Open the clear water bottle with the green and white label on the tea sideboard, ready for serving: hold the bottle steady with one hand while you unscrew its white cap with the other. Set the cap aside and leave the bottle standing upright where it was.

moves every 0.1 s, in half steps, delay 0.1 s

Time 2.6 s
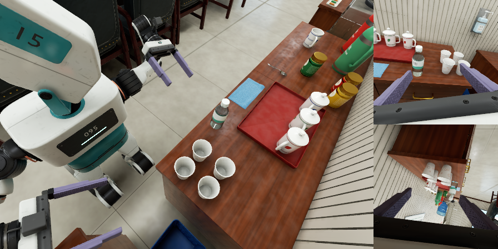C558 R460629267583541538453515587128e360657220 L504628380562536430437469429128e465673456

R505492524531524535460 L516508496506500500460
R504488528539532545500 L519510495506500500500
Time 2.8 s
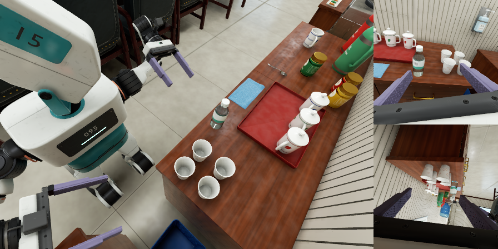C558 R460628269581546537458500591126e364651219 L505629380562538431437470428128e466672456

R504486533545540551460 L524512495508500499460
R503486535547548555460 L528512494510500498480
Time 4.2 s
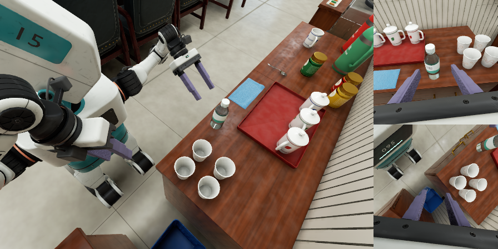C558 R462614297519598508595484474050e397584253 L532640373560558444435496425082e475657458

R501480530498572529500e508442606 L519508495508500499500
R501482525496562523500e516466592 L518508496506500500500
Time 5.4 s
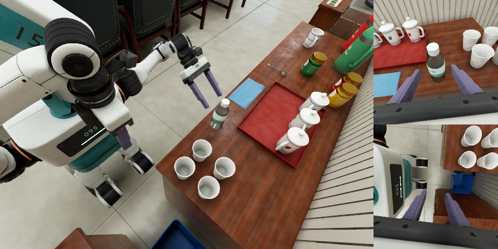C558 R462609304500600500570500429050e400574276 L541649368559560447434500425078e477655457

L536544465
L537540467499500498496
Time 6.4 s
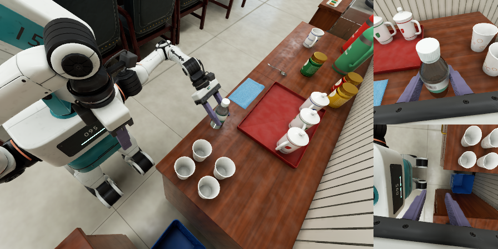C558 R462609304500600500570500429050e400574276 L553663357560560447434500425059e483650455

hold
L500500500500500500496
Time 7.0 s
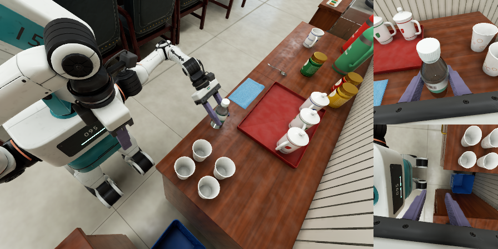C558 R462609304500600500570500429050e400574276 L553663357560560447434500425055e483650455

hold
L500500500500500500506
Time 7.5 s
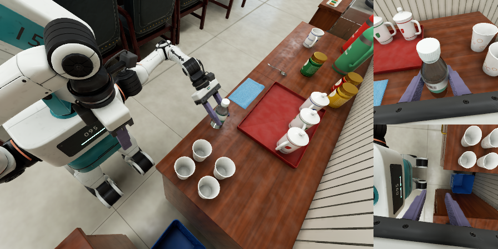C558 R462609304500600500570500429050e400574276 L553663357560560447434500425055e483650455

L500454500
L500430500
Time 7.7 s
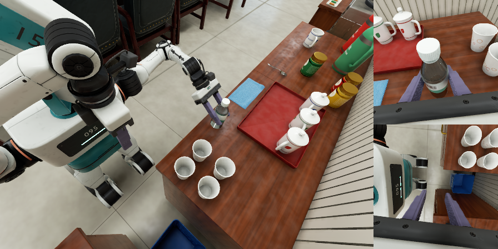C558 R462609304500600500570500429050e400574276 L553658357560560447434500425056e485649455

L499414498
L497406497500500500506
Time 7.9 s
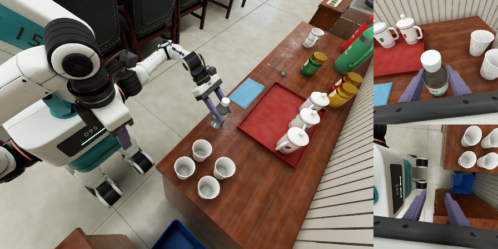C558 R462609304500600500570500429050e400574276 L553651357560560447434500425057e489647452

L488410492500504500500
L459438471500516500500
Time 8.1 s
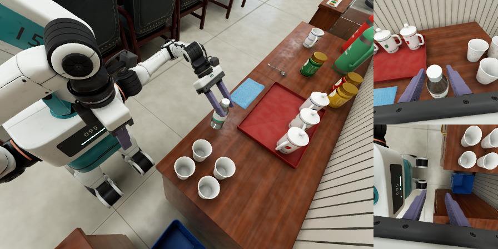C558 R462609304500600500570500429050e400574276 L552638356559560446433500426057e495644449

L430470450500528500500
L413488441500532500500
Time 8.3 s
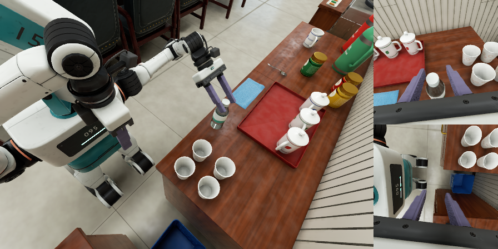C558 R462609304500600500570500429050e400574276 L547635353555560442428500431057e497642447

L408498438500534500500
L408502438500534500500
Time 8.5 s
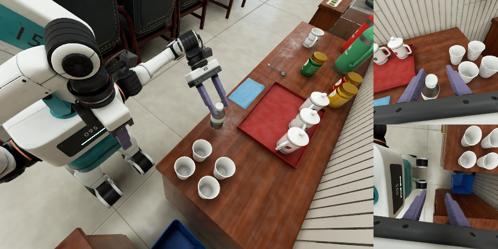C558 R462609304500600500570500429050e400574276 L534634344546560435418501443053e498641446

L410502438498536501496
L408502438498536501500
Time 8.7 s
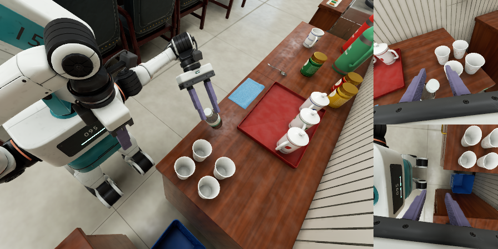C558 R462609304500600500570500429050e400574276 L527634339539560431413501451053e500640444

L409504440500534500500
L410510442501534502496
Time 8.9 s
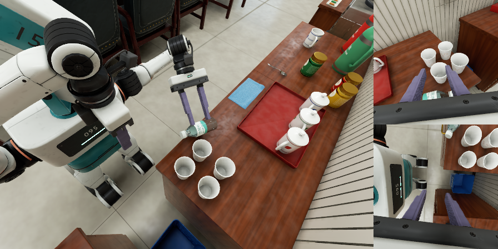C558 R462609304500600500570500429050e400574276 L516634332530560426407501463049e503638441

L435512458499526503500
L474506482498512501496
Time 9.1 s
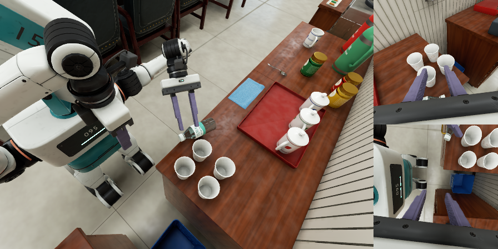C558 R462609304500600500570500429050e400574276 L507636326520561423403500475045e505637439

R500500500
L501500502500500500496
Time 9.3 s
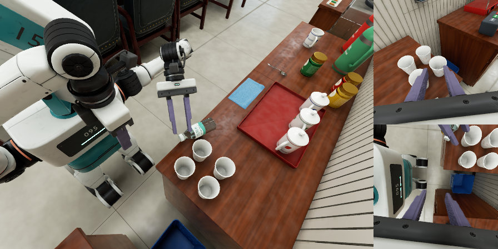C558 R462609304500600500570500429050e400574276 L505636325518560422403500478041e505637439

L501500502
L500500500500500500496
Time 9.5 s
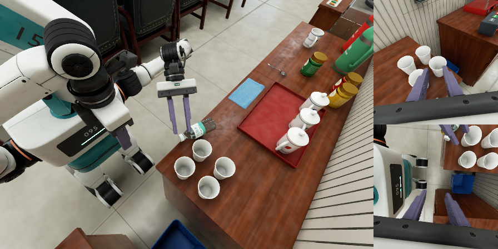C558 R462609304500600500570500429050e400574276 L505636325518560422403500478037e505637439

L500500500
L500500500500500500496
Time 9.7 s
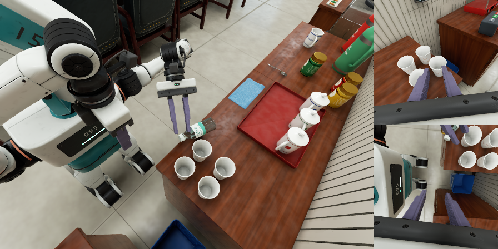C558 R462609304500600500570500429050e400574276 L505636325518560422403500478033e505637439

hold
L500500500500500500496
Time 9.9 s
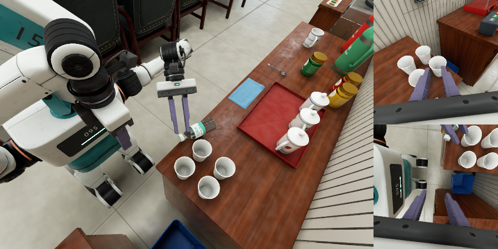C558 R462609304500600500570500429050e400574276 L505636325518560422403500478029e505637439

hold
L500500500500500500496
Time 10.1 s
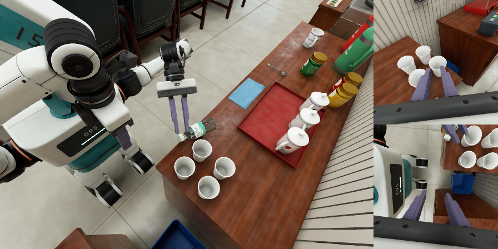C558 R462609304500600500570500429050e400574276 L505636325518560422403500478025e505637439

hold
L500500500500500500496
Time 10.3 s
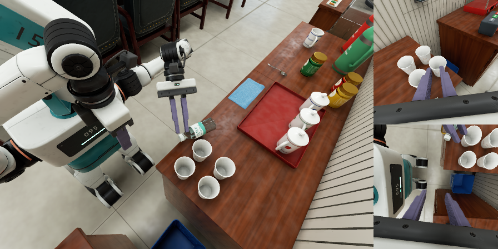C558 R462609304500600500570500429050e400574276 L505636325518560422403500478021e505637439

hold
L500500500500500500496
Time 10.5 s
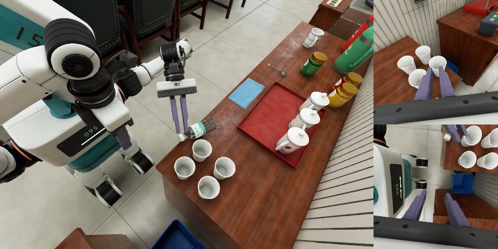C558 R462609304500600500570500429050e400574276 L505636325518560422403500478017e505637439

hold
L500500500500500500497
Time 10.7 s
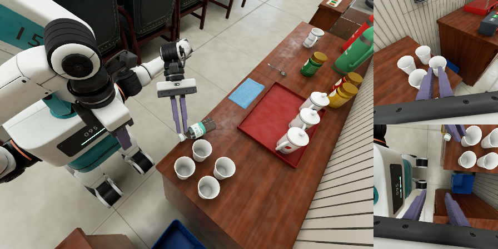C558 R462609304500600500570500429050e400574276 L505636325518560422403500478013e505637439

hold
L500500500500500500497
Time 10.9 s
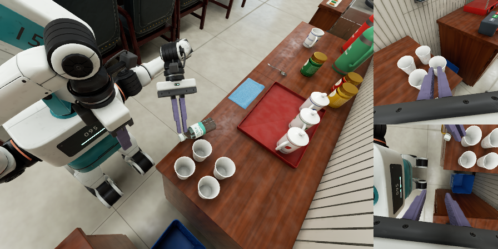C558 R462609304500600500570500429050e400574276 L505636325518560422403500478010e505637439

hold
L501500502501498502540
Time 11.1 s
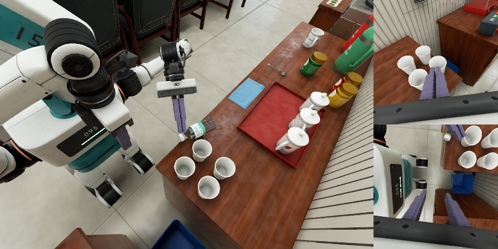C558 R462609304500600500570500429050e400574276 L505636325518560422403500478003e505637439

L504502505505490509540
L510504509509480518540
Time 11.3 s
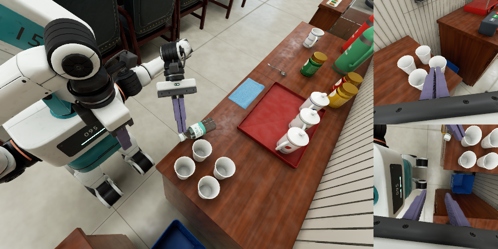C558 R462609304500600500570500429050e400574276 L505636325518561423403499476003e506636438

L515508516514468527540
L519514523519458533540
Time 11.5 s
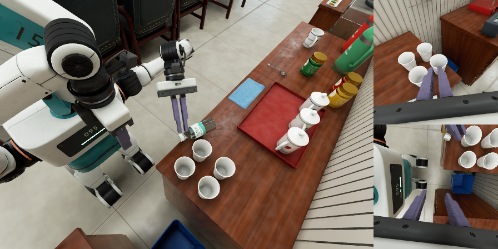C558 R462609304500600500570500429050e400574276 L507637327520566427406492467033e508634435

L520514525522452535540
L520516525522448535524
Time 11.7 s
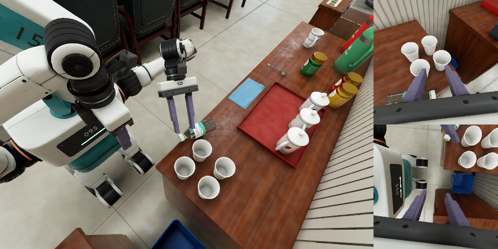C558 R462609304500600500570500429050e400574276 L509638329522574436415483450071e512631430

L520516525520446531500
L521518526519444527500
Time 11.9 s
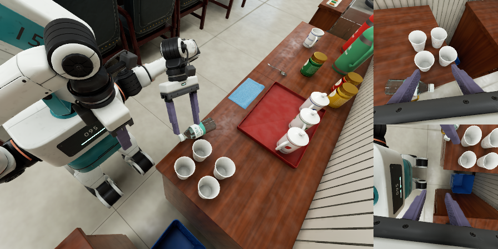C558 R462609304500600500570500429050e400574276 L511640332524582447430477433084e514627425

L521520526519442523500e512470463
L521520526518440519500e508468465
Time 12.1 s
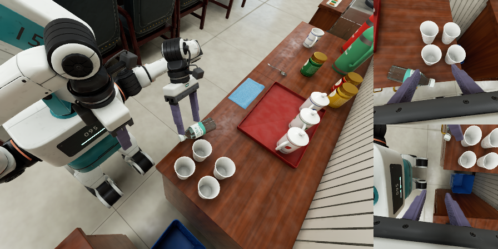C558 R462609304500600500570500429050e400574276 L514643336526589462454477414084e516624421

L521520526517440517500e509476467
L519522527518440514500e504470471
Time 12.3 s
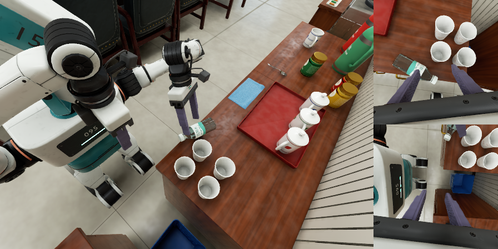C558 R462609304500600500570500429050e400574276 L516645339527593474476481405084e517622417

L518524525519438510500e495458481
L518524525517438506500e489454483
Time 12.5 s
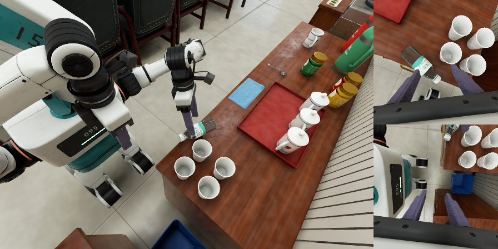C558 R462609304500600500570500429050e400574276 L518647341527595485494486401084e516617415

L519524527516440503500e486454486
L518524525516442498500e485454484
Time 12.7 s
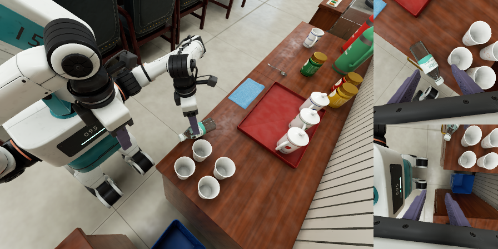C558 R462609304500600500570500429050e400574276 L521650345527596501524494403084e515612413

L512518519512454498500e486462486
L508514514507470497500e488472492
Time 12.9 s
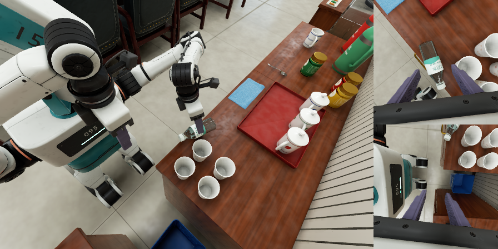C558 R462609304500600500570500429050e400574276 L522652347527596509539498408084e513608412

L505508509504484499500e492484495
hold
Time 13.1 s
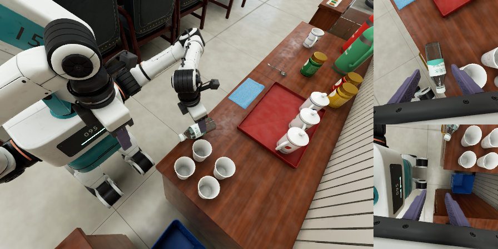C558 R462609304500600500570500429050e400574276 L523654348527595515548500412084e512606411

hold
hold
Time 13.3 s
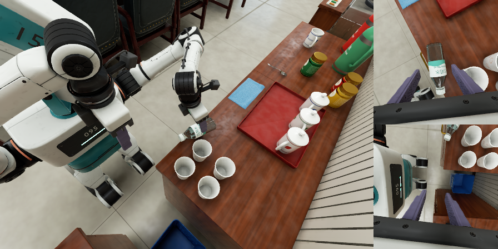C558 R462609304500600500570500429050e400574276 L523654348527595515548500412084e512606411

L502520499500500500495e499498503
L504544499e498500507
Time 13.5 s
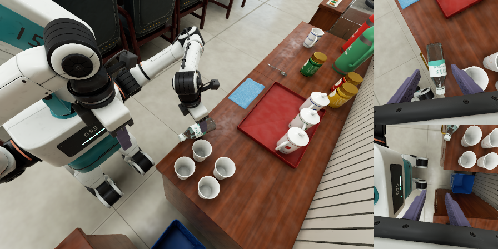C558 R462609304500600500570500429050e400574276 L523654348527595515548500412084e512605411

L508560499e505512507
L511568502e510524509
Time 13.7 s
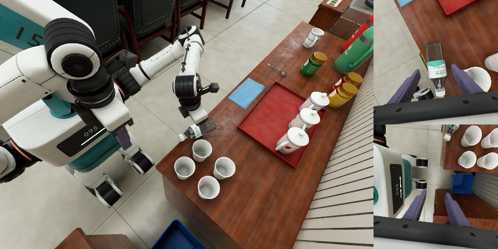C558 R462609304500600500570500429050e400574276 L523660348527595515548500412084e512606412

L513564506
L514554508
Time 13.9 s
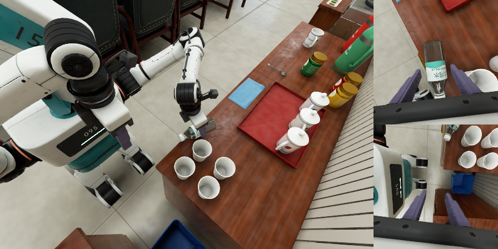C558 R462609304500600500570500429050e400574276 L525668348527595515548500412079e514610413

L513544506
L510534505
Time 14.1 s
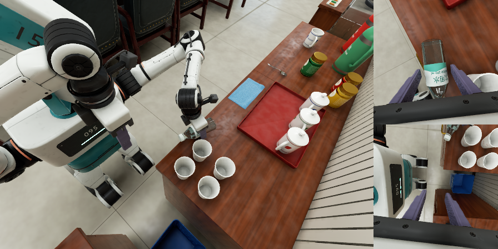C558 R462609304500600500570500429050e400574276 L526673349527595515548500412079e514612414

L505518502
hold
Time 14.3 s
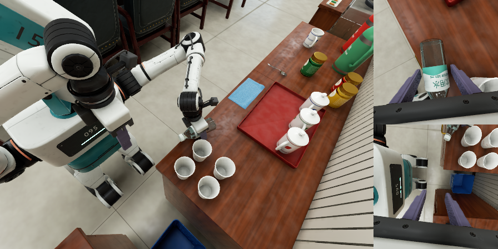C558 R462609304500600500570500429050e400574276 L527677350527595515548500412079e515613414

hold
L500500500500500500495
hold
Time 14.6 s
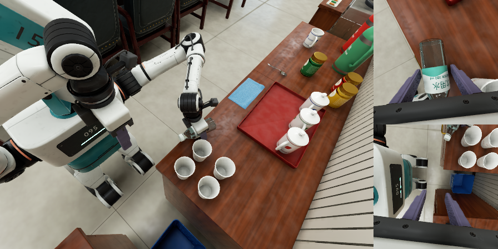C558 R462609304500600500570500429050e400574276 L527677350527595515548500412079e515613414

hold
L500500500500500500495
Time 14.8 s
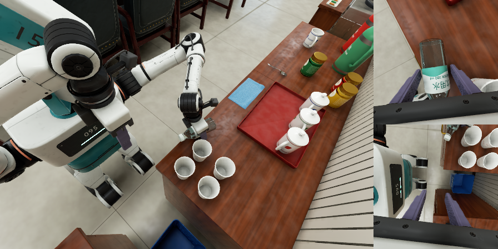C558 R462609304500600500570500429050e400574276 L527677350527595515548500412074e515613414

hold
L500500500500500500495
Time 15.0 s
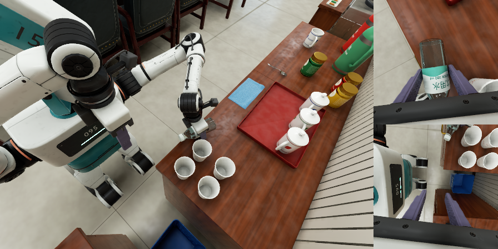C558 R462609304500600500570500429050e400574276 L527677350527595515548500412069e515613414

hold
L500500500500500500495
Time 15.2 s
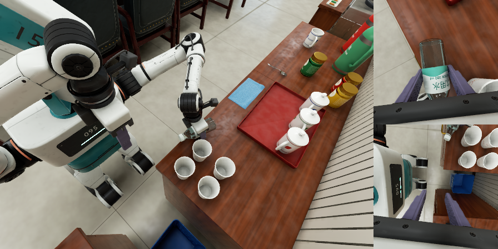C558 R462609304500600500570500429050e400574276 L527677350527595515548500412064e515613414

hold
L500500500499500498495
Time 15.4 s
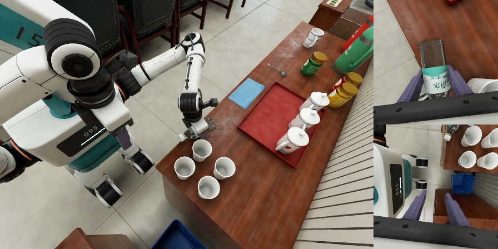C558 R462609304500600500570500429050e400574276 L527677350527595515548500412060e515613414

hold
L500500500500500500495
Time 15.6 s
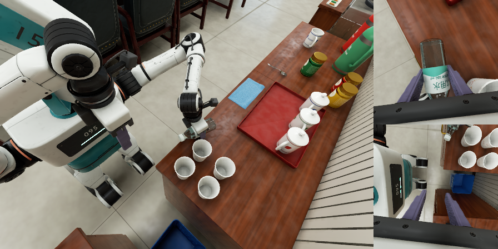C558 R462609304500600500570500429050e400574276 L527677350527595514548500412057e515614415

hold
hold
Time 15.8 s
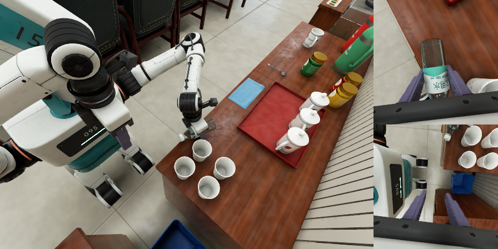C558 R462609304500600500570500429050e400574276 L527677350527595515548500412055e515613415

L500500500500500500495
hold
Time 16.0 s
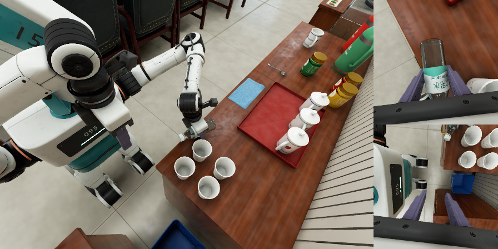C558 R462609304500600500570500429050e400574276 L527677350527595515548500412054e515613415

hold
L491478499499500503505
L480456497494498507500
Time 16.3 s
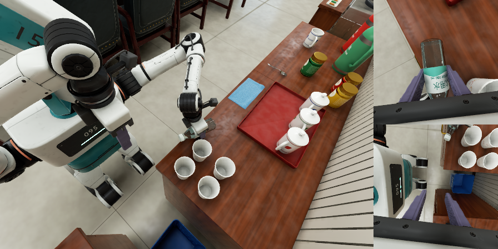C558 R462609304500600500570500429050e400574276 L526675350526595514548500412054e515613415

L464434490490496512500
L451420484487496518500e485474506
